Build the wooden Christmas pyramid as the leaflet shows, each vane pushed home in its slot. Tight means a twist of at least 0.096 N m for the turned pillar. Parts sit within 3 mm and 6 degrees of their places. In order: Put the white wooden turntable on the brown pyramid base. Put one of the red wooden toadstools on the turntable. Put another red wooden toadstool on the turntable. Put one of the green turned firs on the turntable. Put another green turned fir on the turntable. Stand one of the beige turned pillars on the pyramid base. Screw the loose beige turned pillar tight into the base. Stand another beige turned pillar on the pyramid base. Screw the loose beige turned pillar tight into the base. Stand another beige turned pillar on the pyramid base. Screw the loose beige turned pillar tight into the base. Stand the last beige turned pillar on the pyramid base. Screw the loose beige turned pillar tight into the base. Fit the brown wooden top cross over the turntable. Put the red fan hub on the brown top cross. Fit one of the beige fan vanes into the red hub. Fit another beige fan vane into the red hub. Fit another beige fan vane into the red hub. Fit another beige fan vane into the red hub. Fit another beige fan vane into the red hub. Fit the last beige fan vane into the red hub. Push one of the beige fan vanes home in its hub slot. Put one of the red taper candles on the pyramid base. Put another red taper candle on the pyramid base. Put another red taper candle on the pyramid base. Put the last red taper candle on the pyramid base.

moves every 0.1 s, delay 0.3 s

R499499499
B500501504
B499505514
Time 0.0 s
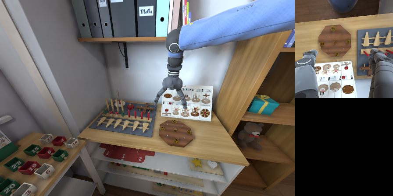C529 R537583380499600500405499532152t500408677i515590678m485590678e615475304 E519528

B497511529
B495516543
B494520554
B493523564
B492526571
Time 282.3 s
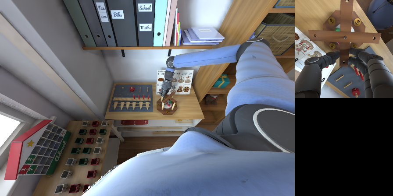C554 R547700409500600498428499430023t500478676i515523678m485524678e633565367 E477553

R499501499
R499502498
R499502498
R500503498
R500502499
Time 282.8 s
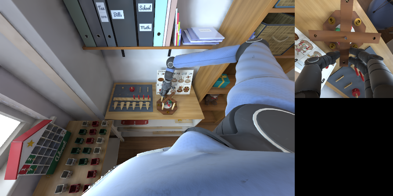C554 R547701409500600498428499430023t500478676i515523678m485524678e633565367 E477553

R499502499
R499502499
R499502499
hold
R499499498
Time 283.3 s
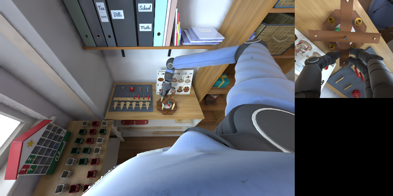C554 R547703409500600498428499430023t500478676i515523678m485524678e632567367 E477553

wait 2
R500500499t500514495i500490497m500489497
Rt500506498i500495499m500495499
R499499499t500499500i500501500m500501500
R499499499501500500500t500498500i500502500m500502500
Rt500497500i500503500m500503500
R500499498t500496500i500504500m500504500
Rt500491500i500507500m500507500
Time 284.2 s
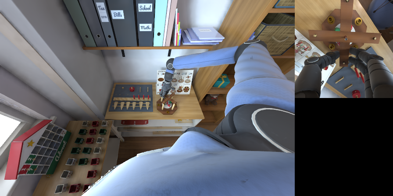C554 R547704409500600498428499430025t500477677i515524678m485525678e632567367 E477553

Ri500505500m500505500
hold
hold
Rt500498500i500502500m500501500
R499492499t500490500i500510500m500510500
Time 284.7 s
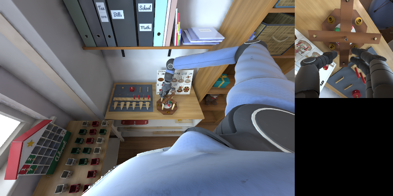C554 R547704409500600499428499430041t500468677i515531678m485531678e633567367 E477553

R499484499t500482500i500518500m500518500
R498483501501497501500t500484500i500517500m500517500
R495488502502494502500
R485494507504492502500t500496500
R473499515506491502500e484501511
R459504523508491501500
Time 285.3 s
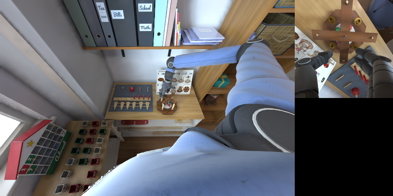C554 R547700409499600500429499429071t500452677i515546678m485546678e634565366 E477553

R449508529509492500500
R443510530509492500500
R441511530509492499500e447512526
R441512530508491498500e441510526
R440512529506490497500
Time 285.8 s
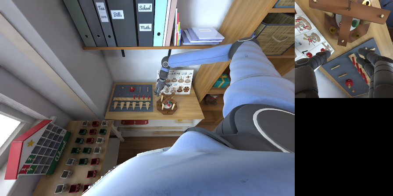C554 R531700419496599510441506420079t500448677i515550678m485550678e623567373 E477553

R440512528505489496500
R439511528504488496500
R438510528505487496500
R438509528505487496500e430508511
R439509527505487496500e427506508
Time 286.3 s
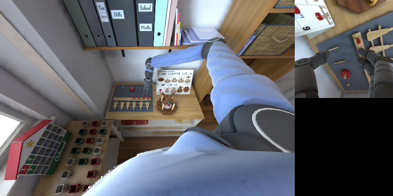C554 R501708435498598520456517412080t500448677i515550678m485550678e592572386 E477553

R440509527505486496500e429511503
R444512525502487497500e432516498
R452516523497488497500e429518494
R464519518492490498500e433520490
R476520512488493499500e434519486
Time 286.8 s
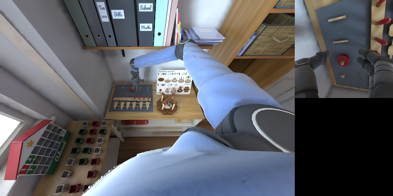C554 R469714451500597526480526405080t500448677i515550678m485550678e556577391 E477553

R486518508486495500500e435520482
R492514504487497501500e438524479
R497511501490498501500e447528478
R499508499e463527482
R500506498e477521487
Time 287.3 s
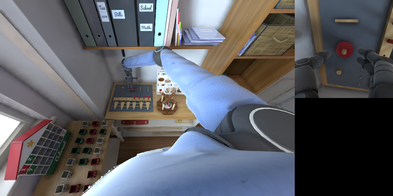C554 R453725460499600509497509400080t500448677i515550678m485550678e523585386 E477553

Re486512492
hold
hold
hold
R502506497
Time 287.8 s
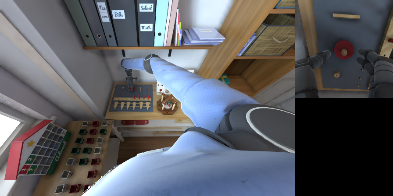C554 R452730460498600500499500400080t500448677i515550678m485550678e510593380 E477553

R504513496
R504515496
R504511497500500500500
R503506497
Rt500504500i500496500m500496500
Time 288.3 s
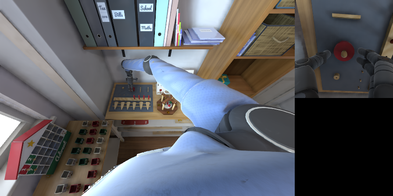C554 R452733460498600500499500400080t500448677i515550678m485550678e509595379 E477553

R501499496t500505500i500495500m500495500
Rt500505500i500495500m500495500
Rt500505500i500495500m500495500
Rt500505500i500495500m500495500
Rt500505500i500495500m500495500
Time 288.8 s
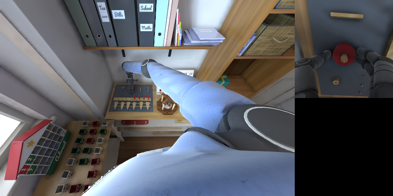C554 R453737461498600500499500400074t500451677i515548678m485548678e506599376 E477553

Rt500505500i500495500m500495500
Rt500501500i500499500m500495500
Rm500499500
Rt500508498i500495499m500495499
Rt500515497i500489498m500491498
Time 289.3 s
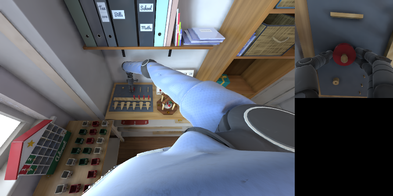C554 R453737460498600500499500400062t500457677i515542678m485541678e506599376 E477553

Rt500520495i500485497m500487497
Rt500518496m500487497
Rt500518496i500486498m500485497
R502497496
R502491496
R502484496
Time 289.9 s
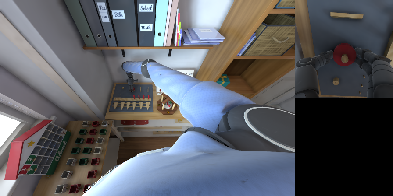C554 R453737460498600500499500400058t500460676i515540678m485540678e506599376 E477553

R502482497502499498500
R502483496504497497500
R505482491507493495500e524486512
R510478488510490493500e535483514
R518476481510489493500e544485514
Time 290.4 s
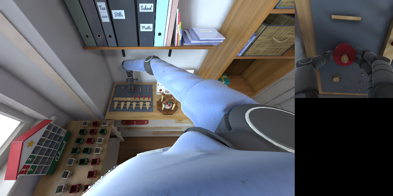C554 R453732460499600501499501400058t500460676i515539678m485540678e512594380 E477553

R526475474508489494500e552490512
R534475469507489495500e561494509
R540474464505489496500e563489507
R545475461502489498500
R547477459500490499500
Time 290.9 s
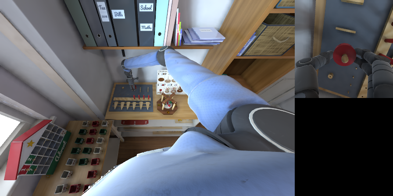C554 R461721453508598518517516403058t500460676i515539678m485540678e535583388 E477553

R548477459499491499500
R549478459498491499500
R550478460497491500500e559481492
R550478460495490500500
R550478460494489499500
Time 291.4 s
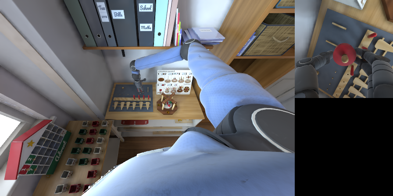C554 R484709434507596526535522409057t500460676i515539678m485540678e570575390 E477553

R551479461493488498500
R551480462491487498500
R552481463490485497500e550484479
R552482464489484496500e548485478
R550483466489483497500e545487476
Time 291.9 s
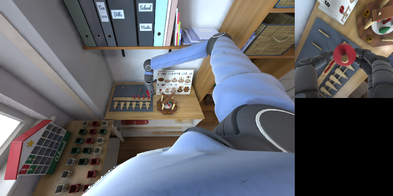C554 R510698413503598521553516417057t500460676i515539678m485540678e602565384 E477553

R547485470490483498500e543488475
R542487475491485499500
R536489481493488501500
R529490487495490502500
R523492491496492502500
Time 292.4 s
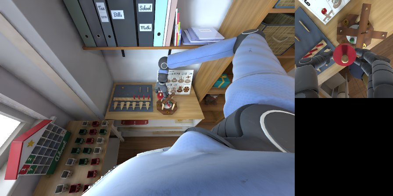C554 R536689395503600506575502434057t500460676i515539678m485540678e628557371 E477553

R514494494497495502500
R508496497499497501500
R503497498
hold
hold
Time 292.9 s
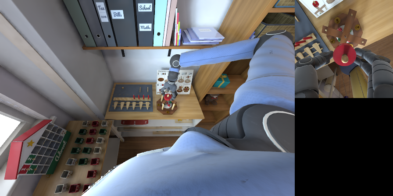C554 R550685389499600499586500448057t500460676i515539678m485540678e643555360 E477553

hold
hold
hold
hold
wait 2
R504499510500501499500
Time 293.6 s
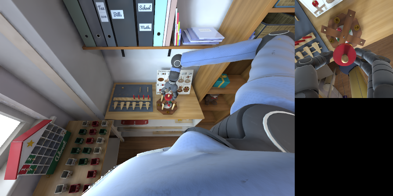C554 R551684389499600499586500449057t500460676i515539678m485540678e644555359 E477553

R510500521501501499500
R511501523501501499500
R510501518501501498500
R505502511
R502503505
R501502501
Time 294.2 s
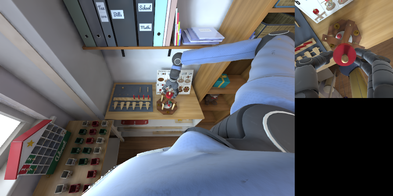C554 R555685397501600499585499448057t500460676i515539678m485540678e644555359 E477553

hold
hold
hold
hold
hold
R499499499
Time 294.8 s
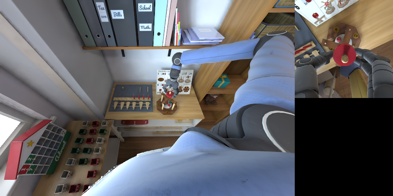C554 R556687399502600500585498448057t500460676i515539678m485540678e643555360 E477553

R499500499501500500500
R499501498
R499501498
R499501499
R499502499
R499502499
R499503498
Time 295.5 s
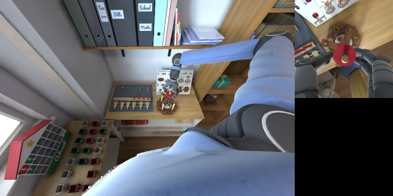C554 R556688399502600500585499448057t500460676i515539678m485540678e643556360 E477553

R500503498e499499501
R500504498
R499503499
R499503498
R499502499
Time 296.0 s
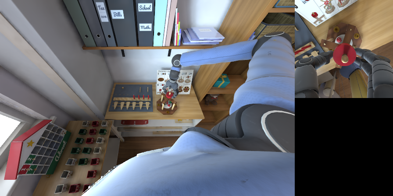C554 R556690399502600500585499448057t500460676i515539678m485540678e642556361 E477553

R499502498
R499502498
R499498499
hold
hold
